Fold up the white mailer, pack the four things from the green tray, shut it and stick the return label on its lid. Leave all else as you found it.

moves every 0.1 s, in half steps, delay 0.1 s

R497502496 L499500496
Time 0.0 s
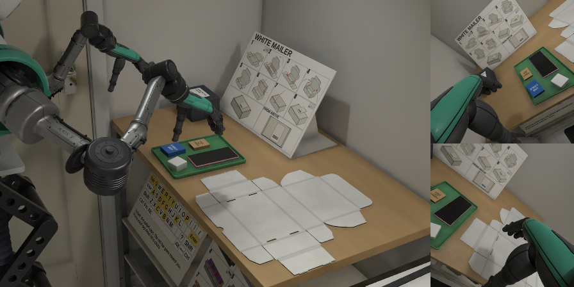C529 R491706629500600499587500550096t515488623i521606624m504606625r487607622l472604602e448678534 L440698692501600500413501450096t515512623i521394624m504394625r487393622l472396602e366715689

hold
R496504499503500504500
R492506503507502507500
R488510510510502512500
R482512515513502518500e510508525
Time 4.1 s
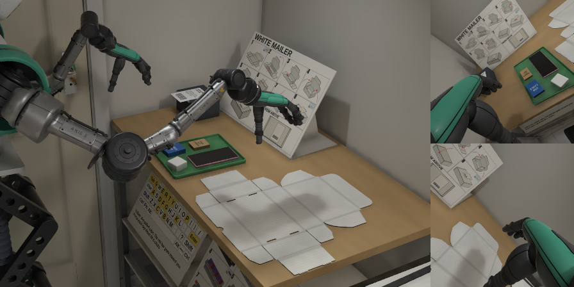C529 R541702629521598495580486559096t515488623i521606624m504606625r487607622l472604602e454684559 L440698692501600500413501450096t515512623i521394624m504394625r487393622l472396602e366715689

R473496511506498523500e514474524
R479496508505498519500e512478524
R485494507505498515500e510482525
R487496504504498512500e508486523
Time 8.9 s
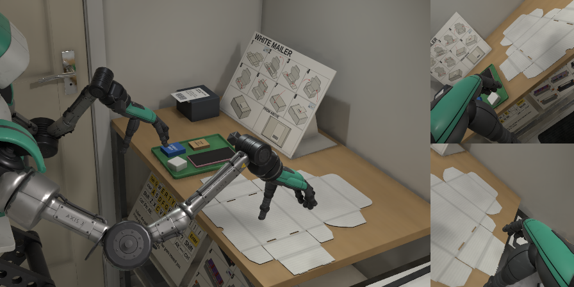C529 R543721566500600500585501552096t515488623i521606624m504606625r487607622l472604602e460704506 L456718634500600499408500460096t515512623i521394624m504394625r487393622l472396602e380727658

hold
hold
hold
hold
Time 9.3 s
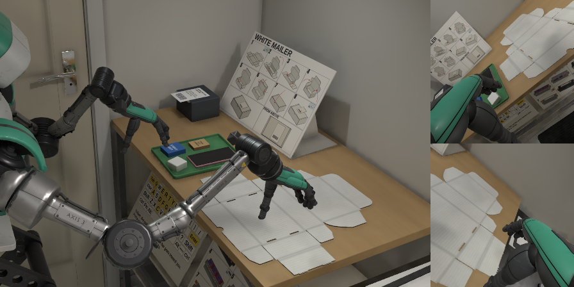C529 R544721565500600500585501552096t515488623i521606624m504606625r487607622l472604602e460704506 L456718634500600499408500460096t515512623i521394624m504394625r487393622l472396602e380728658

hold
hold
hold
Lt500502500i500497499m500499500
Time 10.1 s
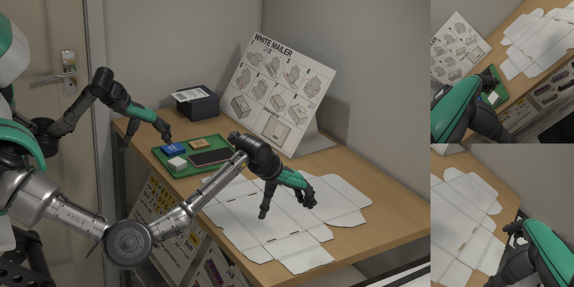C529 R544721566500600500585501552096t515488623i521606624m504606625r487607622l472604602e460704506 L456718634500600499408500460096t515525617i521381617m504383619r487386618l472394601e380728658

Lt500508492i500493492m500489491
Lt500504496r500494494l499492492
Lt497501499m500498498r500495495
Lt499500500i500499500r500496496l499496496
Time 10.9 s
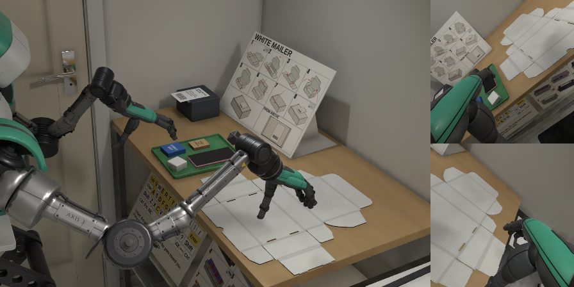C529 R544721566500600500585501552096t515479619i521615620m504614622r487610619l472605602e460704506 L456718634500600499408500460096t515536606i521370607m504370608r487369604l470377586e380728658

Rt502484487i500515487m500516487r500519486l498518484
Rt500491492m500511491
Rt497497497r500507494
Rt498499499
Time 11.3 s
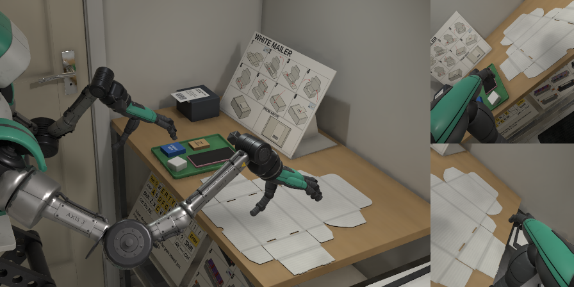C529 R544721566500600500585501552096t516464607i521629608m504629609r487629606l471619590e460704506 L456718634500600499408500460096t515536606i521370607m504370608r487369604l470377586e380728658

Rt499501501i500497502m500498502r500498502l500501499 Lt500499501i500503502m500502501r500501502l501502502
R502498500t500504504i500495504m500495504r500495504l500501499 L515498504t500496505i500505504m500505504r500505504
R508494501500502500500i500497502m500497502 L538496510500498500500t500496505i500505504m500505504r500505504
R518494501500504500500t500506504i500497502m500498501 L566494517500494500500i500501501m500501501
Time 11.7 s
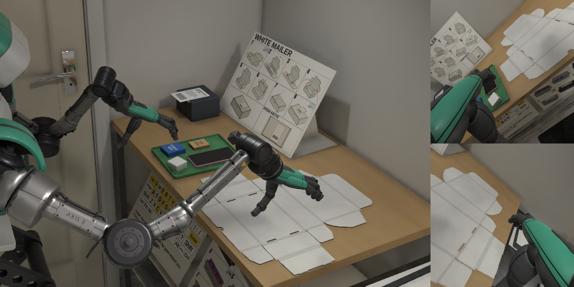C529 R544720566500600500586501551096t515467610i521626610m504627611r487626608l471621589e461703507 L460717635500600499409500459096t515533610i521374611m504374611r487373608l471381591e383726658

R524496500500504500500t500501500i500499501m500499501 L589494522500494500500t500496502i500503502m500501501
R526500500500504500500t500503501i500499501m500499501 L599498524500494498500t500500499i500501501
R526508500500504498500t500509506i500495503m500496502 L602504525502492498500t500498501i500502501
R522514500500504498500t500500501i501500500m500499500 L600512526502492498500t500493504i500504502m500502501e552456493
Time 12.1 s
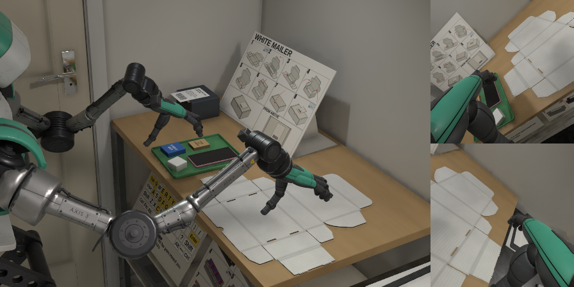C529 R550721566499600500587501549096t515472613i521623612m504625613r487626609l471621589e463700511 L481717640499600499411499454096t515531611i521376612m504375612r487374609l471381591e395719655

R520520499t500503502i500497502m500498501 L599518524502494498500t500501500i500499500m500499500e547448502
R520520501502504498500t500494497i500502499m500501500 L599522524501494496500i500498499m500500501e545440505
R520522501m500501500 L597524524499492496500e545442492
R516518499500502500500 L579520523499492496500e541454481
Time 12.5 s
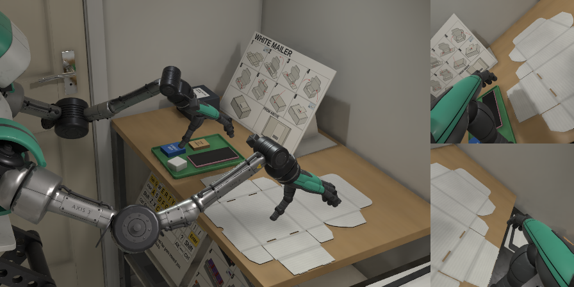C529 R555725566500600500588500547096t515470613i521623612m504624613r487626609l471621589e464699514 L503721646499600500413499450096t515531612i521376612m504375613r487374609l471381591e406707654

R510514498500502500500t500499499 L559516514
R504506499 L532510507m500500499
L509504503
hold
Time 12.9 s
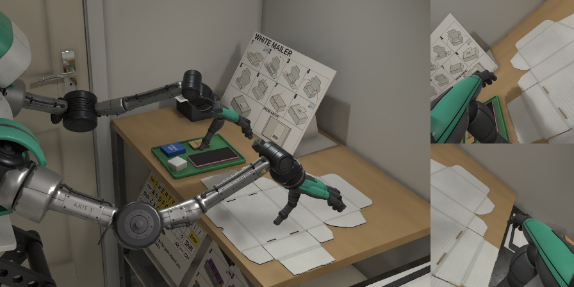C529 R557727565499600500589500546096t515469612i521624612m504625613r487626609l471621589e464699515 L511723648499600500414499449096t515532611i521376612m504375613r487374609l471381591e410702651

hold
hold
R498502500
hold
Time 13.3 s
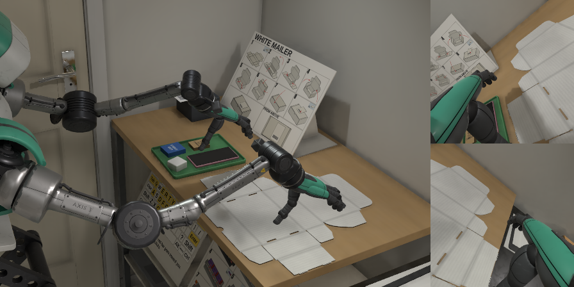C529 R557727566500600500589500546096t515469612i521624612m504625613r487626609l471621589e464699515 L511723648500600500414500449096t515532611i521376612m504375612r487374609l471381590e410703651

R498500502
hold
hold
hold
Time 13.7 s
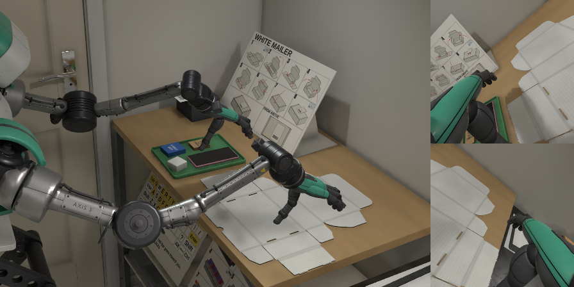C529 R557727566500600500589500546096t515469612i521624612m504625613r487626609l471621589e464698515 L511723648500600500414500449096t515532611i521376612m504375612r487374609l471381590e410703651

R498506500 L500506500
R498520500e501522506 L500520500500500502500e506522489
R498538500e504548510 L500538500e510552484
R500556500498500502500e505566507 L500556500e510570486
R502558500e505568505 L502558500e508574487
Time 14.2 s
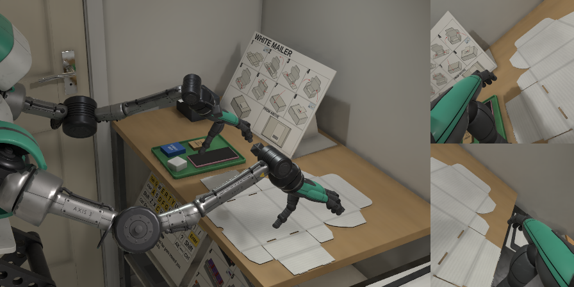C529 R557731566500600500589500546096t515469612i521624612m504625613r487626609l471621589e464704516 L511727648500600500414499449096t515532611i521376612m504375612r487374609l471381590e411708649

R500550500e507564503 L500550500e509568490
R498538500e506560501 L496540499e511562492
R496534499e508560501 L496536499e512560490
R496526499500500498500e509558503 L496528499e514558489
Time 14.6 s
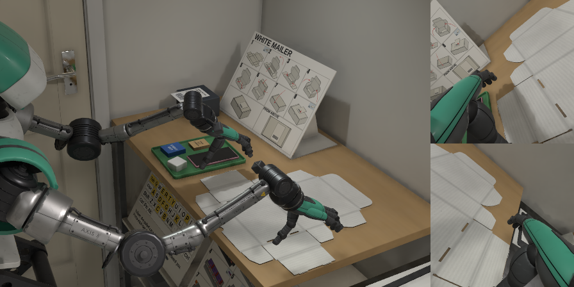C529 R557743566499600500589501546096t515469612i521624612m504625613r487626609l471621589e465718517 L512739648499600500414499448096t515532611i521376612m504375612r487374609l471381590e412724647

R498510498e509542503 L498510498e516542489
R498496500e505516503 Le511516490
R498492500502500500500 L498494498
hold
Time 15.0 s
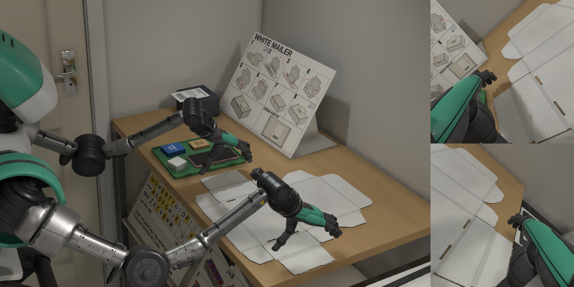C529 R557745566500600500589500546096t515469612i521624612m504625613r487626609l471621589e467727517 L512742648500600500414500448096t515532611i521376612m504375612r487374609l471381590e415733645

hold
R498506500 L498506500500500500500
L500504502e499492516
Le497480541
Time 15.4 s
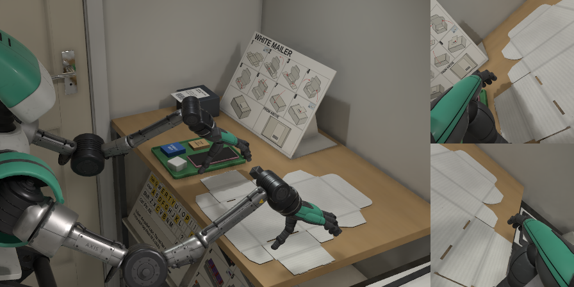C529 R557745566500600500589500546096t515469612i521624612m504625613r487626609l471621589e467727517 L511741648500600500414500448096t515532611i521376612m504375612r487374609l471381590e415733645

Le495468556
L498500502500500498500e494462558
Le495456556
Le496452551
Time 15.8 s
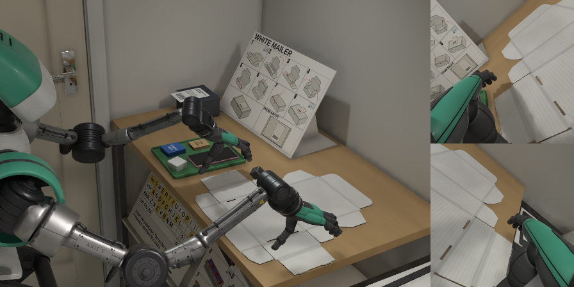C529 R557745566500600500589500546096t515469612i521624612m504625613r487626609l471621589e466727517 L512741648500600501414501449096t515532611i521376612m504375612r487374609l471381590e413725658

L498500500e497450545
Le497446541
Le498442535
L498498502e499442531
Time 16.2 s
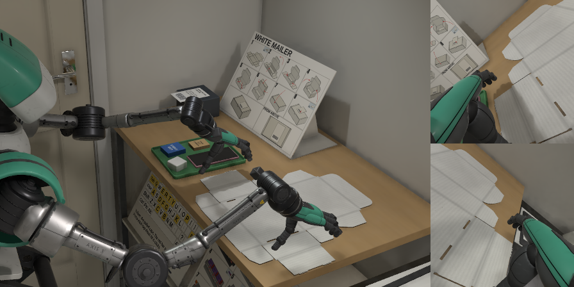C529 R557746566500600500589500546096t515469612i521624612m504625613r487626609l471621589e467727517 L512742648500600501414500449096t515532611i521376612m504375612r487374609l471381590e412714667

L498498502498498500500e499458518
Le499482506
hold
hold
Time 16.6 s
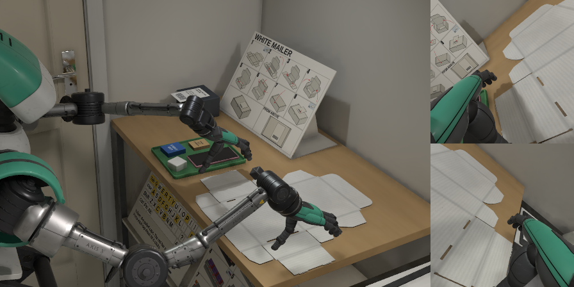C529 R557745566500600500589500546096t515469612i521624612m504625613r487626609l471621589e466727517 L512741648500600500414500448096t515532611i521376612m504375612r487374609l471381590e412708669

hold
R496528503498502500500 L500530498
R497552507496502503500 L504558497
R499556506496500503500 L504562497
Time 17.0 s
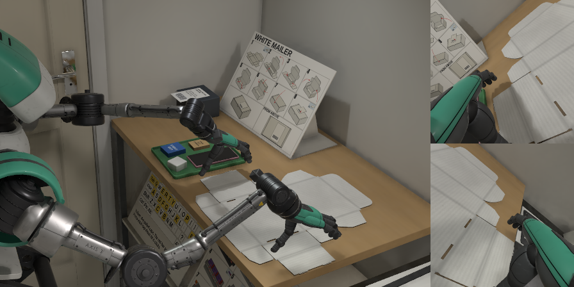C529 R557751567499600499589502545096t515469612i521624612m504625613r487626609l471621589e466729518 L512748648500600500414500448096t515532611i521376612m504375612r487374609l471381590e412711668

R498544502 L502550498502500498500
R496534501 L500536498
R496524501 L498524498
L498514500
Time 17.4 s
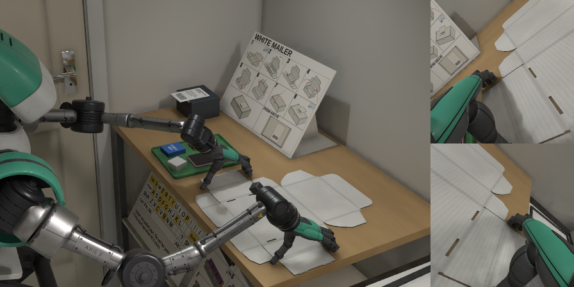C529 R557758567499600498589501545096t515469612i521624612m504626612r487626609l471621589e464731518 L512756647501600500414501448096t515532611i521376612m504375612r487374609l471381590e411715668

R498510500498500502500 L498508500
R500510500
Lm500500501
R498510498m501499502 L498504498t500499500
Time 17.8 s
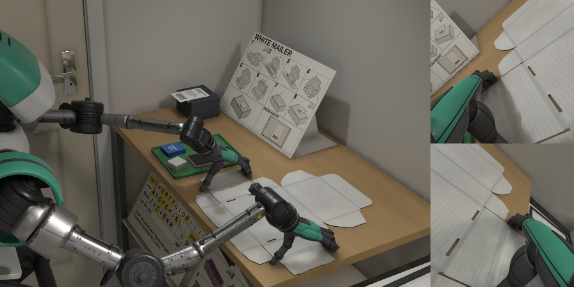C529 R557758567499600498589501545096t515469612i521624612m504626612r487626609l471621589e464731518 L512756647501600501414501448096t515532611i521376612m504375612r487374609l471381590e411715668

R491510497 L489504494498498500500
R486508498498496502500 L478506488498496502500m500501501
R479508497499494504500t501500500 L462506478500492502500e488502514
R473506494499492504500m501496502 L450508470500490502500m500504502e485504517
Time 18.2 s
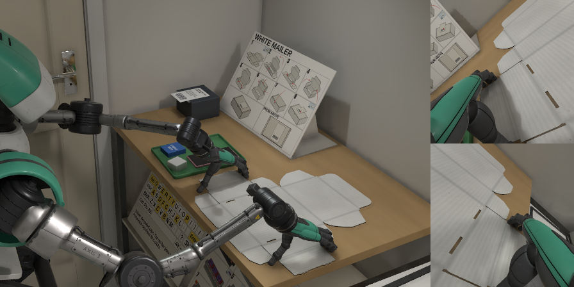C529 R555758567500600498588501547096t515468611i521624612m504628612r487626609l471621589e464732517 L509756645501600500416501446096t515531611i521375611m504372612r487374609l471381590e410716669

R468506491498490502500m501494503 L444508469498490502500t500500501m500505502
R468506491500488502500 L442508469498488502500
R470506493501486504500m500494503 L442508469500488502500i500501501m500505502
R472506491499486504500m500494502 L444508467500488502500m500505502
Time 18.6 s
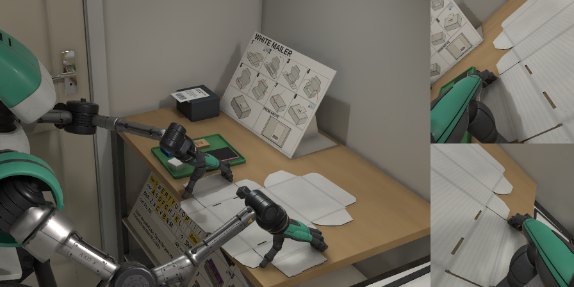C529 R549758565499600499584501554096t516468611i521624612m504627613r487626609l471621589e460736512 L496756638501600501421502439096t515531612i521375611m504373612r487374609l471381590e406718672

R474508488498486502500 L446508467498488502500m500505502
R474508488498486502500m501494502 L446508467499488504500
R476508490499490504500t499500500 L455508471499490504500m500506503e498502500
R483506493499492504500 L468504479499494504500i500502501
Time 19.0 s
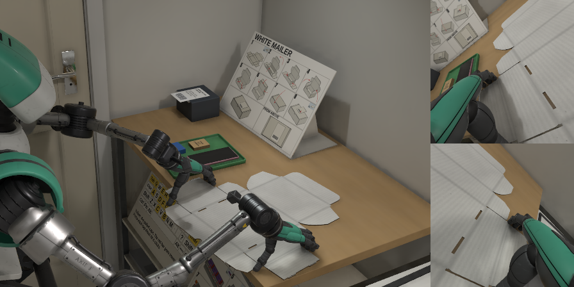C529 R544758563500600498579501561096t516468611i521624612m504625613r487626609l471621589e459738508 L486756632502600501426502433096t515531612i521375611m504373612r487374609l471381590e404720673

R493494497 L485484492
R500476500t500503502i500498502m500498501r500497502l501497503 L497462505494500503500t500497502i500504503m500505503r500502502l501504504
R499454508496496503500t500508505i500492506m500502499r500492506l501492508 L509434527482502499500t500492505i500508506m500506505r500507506l501509508
R491442518497492505500t500512508i500488509r500488509l501488510 L518420546465506498500t500488507i500511508m500510508r500511509l500512510
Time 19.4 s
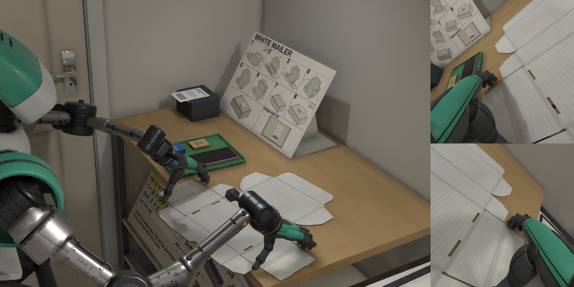C529 R543753563498600497577503564096t515471613i521622614m504623614r487622611l472617593e460736508 L485749632501600496427498432096t515528614i521380615m504380616r487377611l472385594e403718675

R473450531495486507500i500488508r500489508l500488509 L524428561449508498500i500512508m500511508r500512508l500511508
R458468538493482507500t500506503i500487507r500488507l500490507 L530446568439508496500t500494503i500512507m500512506r500513507l500509506
R445486536495486505500t500503501i500486505r500487504l500491505 L536464569434506495500t500496502i500513505m500512503r500513504l501510505
R438496527498492502500t500504502i500488503r500487502l500490505 L541476564432500495500t500495503i500513503m500512501r500512502l500508504e481506509
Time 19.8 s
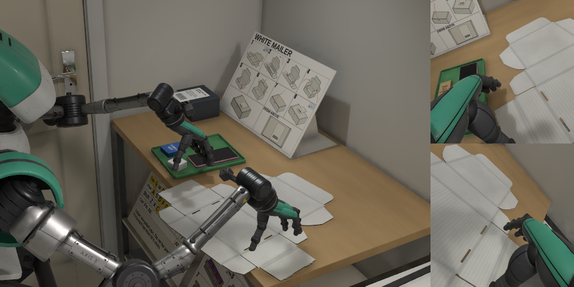C529 R535745570494600493570509571096t515482620i521605624m504625613r487607621l472601604e462733511 L491735645501589455423472443096t515517620i521395624m504395625r487393621l472399604e396717681

R432506520500494502500t500506503i500492501r500489501 L546486557432494495500t500494503i500509501m500511500r500510501
R432510516502498500500t500506503i500493500r500489500l500498501 L549494551432490495500t500491503i500510500m500512500r500511500l500500501
R429512514502500500500t500510503i500494500r500495500l500498501 L550504546433488497500t500489502i500504499m500506500r500506500l500502501
R433512513504500499500t500510502i500494500r500496500 L550508544437488498500t500491501i500504500m500505500r500505500l501506503
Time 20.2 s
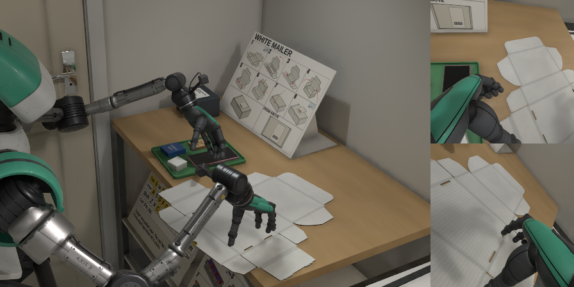C529 R522746574495600493568508573096t515488623i521595625m504625613r488593622l472594607e458738509 L501732654506560420424451457086t515509623i521408626m504408625r487406621l472402606e397719679

R445510511t500508501r500498500 L542508535449490498500t500490500i500503500r500504500l500505502
R461508507502500500500t500506500 L530506521464492500500t500494500l500502501
R478504502t500505500 L514504510482494501500t500494500
R492502499t500505500 Lt500496500i500502500m500501500
